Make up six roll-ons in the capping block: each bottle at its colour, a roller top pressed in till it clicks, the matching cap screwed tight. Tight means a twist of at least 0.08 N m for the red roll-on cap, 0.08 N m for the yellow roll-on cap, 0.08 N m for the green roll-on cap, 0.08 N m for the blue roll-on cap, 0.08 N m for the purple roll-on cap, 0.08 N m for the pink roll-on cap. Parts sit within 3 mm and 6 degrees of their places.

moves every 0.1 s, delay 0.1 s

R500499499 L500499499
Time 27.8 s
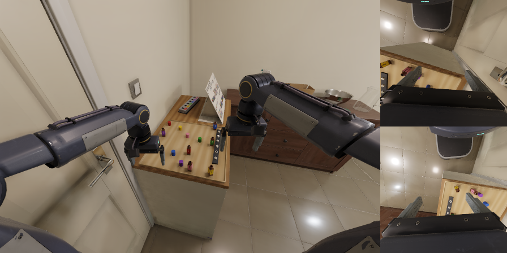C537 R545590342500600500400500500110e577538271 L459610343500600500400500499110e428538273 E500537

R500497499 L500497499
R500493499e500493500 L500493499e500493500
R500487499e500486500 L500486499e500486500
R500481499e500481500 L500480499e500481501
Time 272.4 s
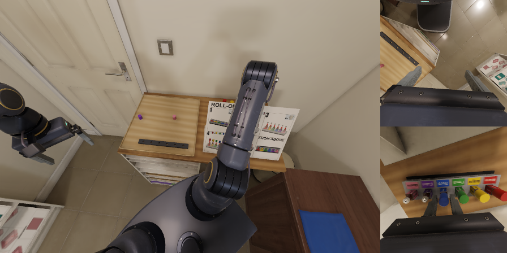C555 R592663410500600501404500527030e556567350 L404606303500600500419500442110e418533227 E465555

R500498498500458500500
R500498498500453500500
R500499499500450500500
R500499499500450500500
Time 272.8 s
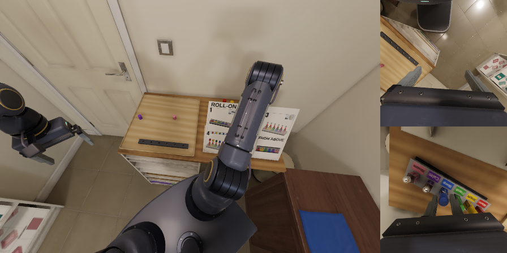C555 R592663409500600500407500463030e559567349 L404606303500600500419500442110e418533227 E465555

R500499499500451500500
R500498499501450500500
R500499498501450500500
R500499498500451500500
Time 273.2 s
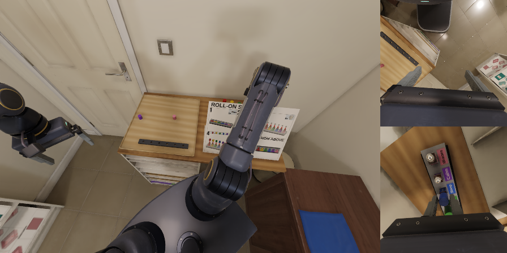C555 R592663410500600500458500409030e564567347 L404606303500600500419500442110e418533227 E465555

R500499499500450500500
R500499499500450500500
R499499499500451500500
R499499499501451500500
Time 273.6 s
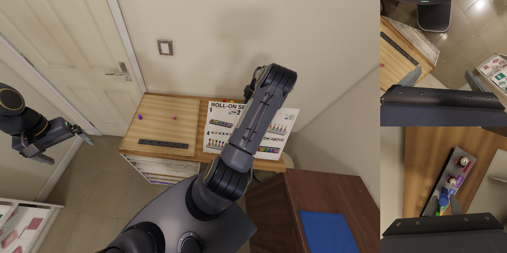C555 R592663409500600499523499403030e567567345 L404606303500600500419500442110e418533227 E465555

R500499498501451500500
R500498498500452500500
R500499499500464500500
R499499499500477500470e510504496
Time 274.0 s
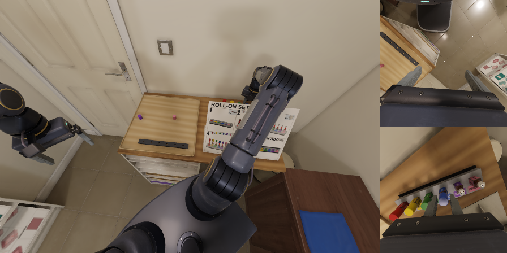C555 R592663410500600500586500449030e571568343 L404606303500600500419500442110e418533227 E465555

R500499498500489500500
hold
hold
hold
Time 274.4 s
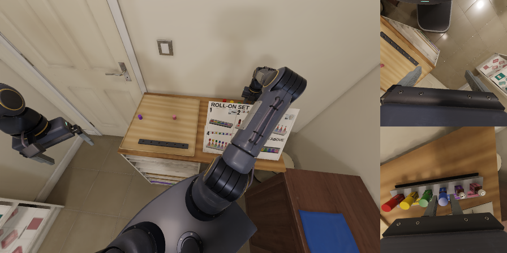C555 R592663409500600499592500462028e574569342 L404606303500600500419500442110e418533227 E465555

hold
hold
hold
R499499499501518500500
R500500499501536500500
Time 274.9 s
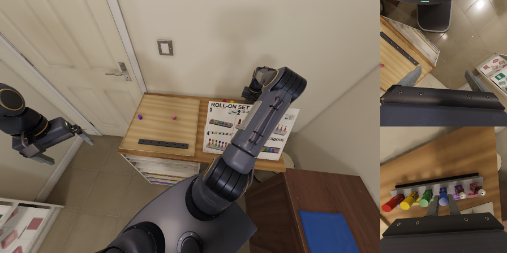C555 R592663409500600499592500461022e574569342 L404606303500600500419500442110e418533227 E465555

R500500499500546500500
R500500499500550500500
R500500499500551500500
R500500499500552500500
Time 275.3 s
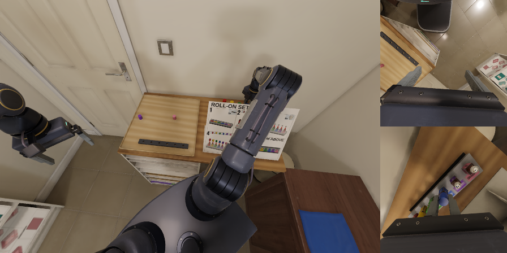C555 R592664409500600500542500409022e571568344 L404606303500600500419500442110e418533227 E465555

R500500499500552500500
R500500499500552499500
R500500499500552499500
R500500499500552500500
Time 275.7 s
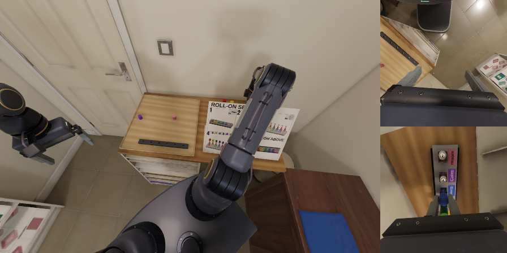C555 R592664410500600500464499407022e567568346 L404606303500600500419500442110e418533227 E465555

R500500498500552500500
R500500498500554499500
R500500498500553499500
R500500498500553500500
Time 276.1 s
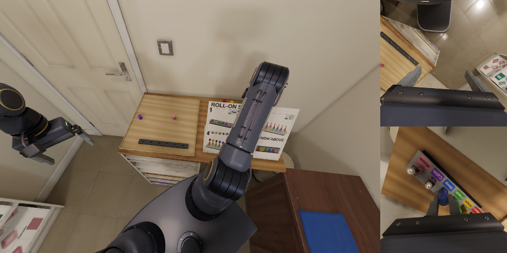C555 R592664410500600500413500451022e563567347 L404606303500600500419500442110e418533227 E465555

R500500498500552500500
R500500498499553500500
R500500498499553500500
R500500498500552500500
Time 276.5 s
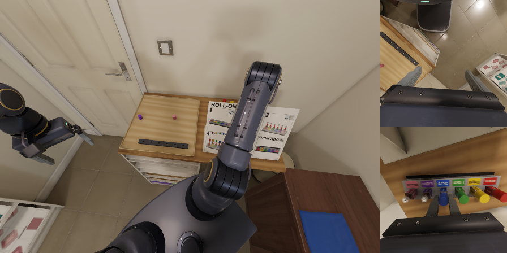C555 R592664410500600500407500537022e559567350 L404606303500600500419500442110e418533227 E465555

R499500498500553500500
R499500498500553500500
R499500498499552500500
R499500498499552501500
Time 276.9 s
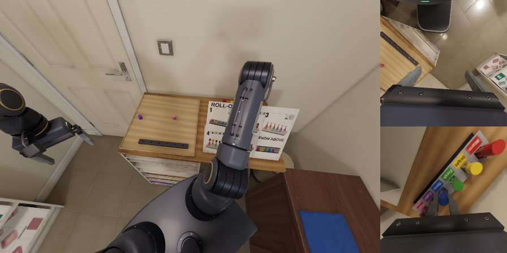C555 R593664410500600501462500593022e554568352 L404606303500600500419500442110e418533227 E465555

R499500498500551501500
R499500498500552500500
R499500498500553500500
R499500499500553501500
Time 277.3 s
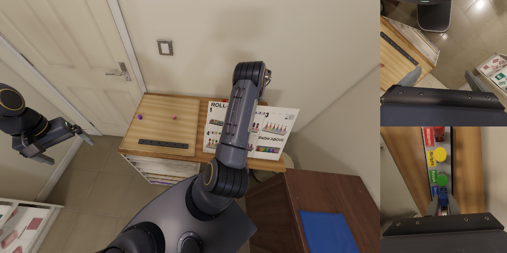C555 R593664410500600500530500596022e550569354 L404606303500600500419500442110e418533227 E465555

R499500499500552501500
R499500499500552500500
R499500499500552500500
R499500499500552500500
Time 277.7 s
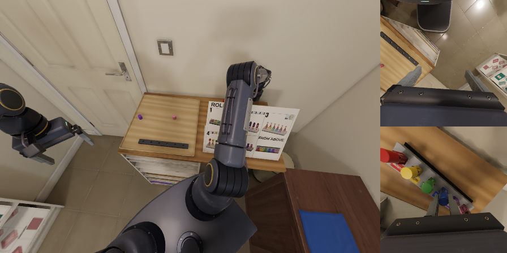C555 R593664409501600500593499537022e546571356 L404606303500600500419500442110e418533227 E465555

R499500499500553500500
R499500499501551500500
R499500499501538500500
R499500499500524501510
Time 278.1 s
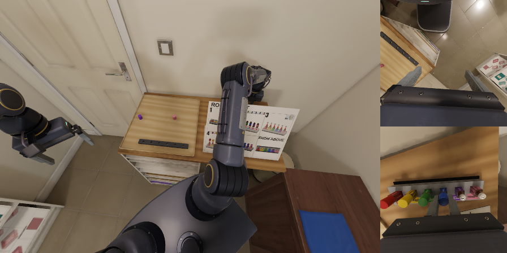C555 R593664409501600500593499463022e542574358 L404606303500600500419500442110e418533227 E465555

R500500500500511501508
hold
R499500499501500500500
hold
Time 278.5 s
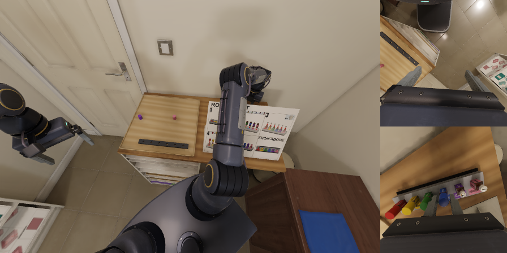C555 R592665409500600499586500449030e541575359 L404606303500600500419500442110e418533227 E465555

hold
hold
R500498499500482500500
R500498499500464500500
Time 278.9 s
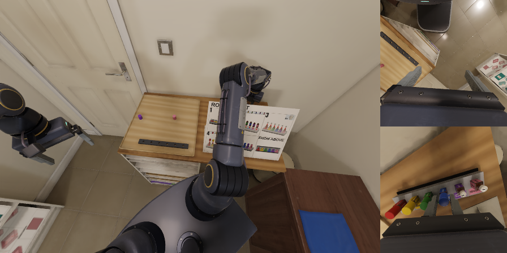C555 R592664409500600500586500449030e541574359 L404606303500600500419500442110e418533227 E465555

R500498499500454500500
R500498498500450500500
R500498498500448500500
R500498499501449500500
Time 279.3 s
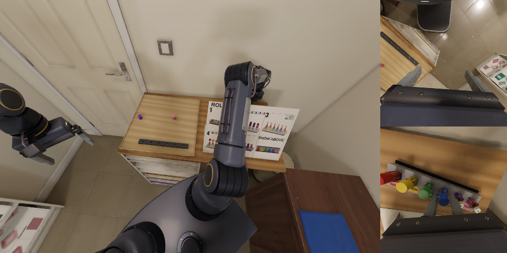C555 R592664409500600500598500522030e545572357 L404606303500600500419500442110e418533227 E465555

R500499499501448500500
R500499499500447500500
R500499498500448500500
R500499498500447500500
